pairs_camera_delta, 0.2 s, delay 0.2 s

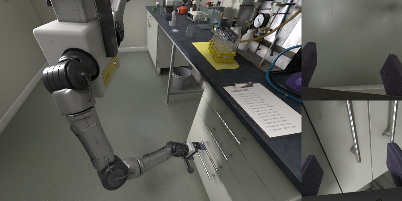R 269 297 801, 84 26 47, -50 71 50, 94. L 123 -569 946, -1 74 67, -10 67 -74, 94. Base. Camera 1320, 1 -74 -67

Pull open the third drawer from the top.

R: position x=+30 y=+12 z=+15 rotation rx=+0.0 ry=+0.4 rz=+0.3 grip=-40 | L: position x=+0 y=+6 z=+1 rotation rx=-4.7 ry=+4.8 rz=-6.2 grip=-34 | base forward=+0 left=+0 turn_left=+0.0
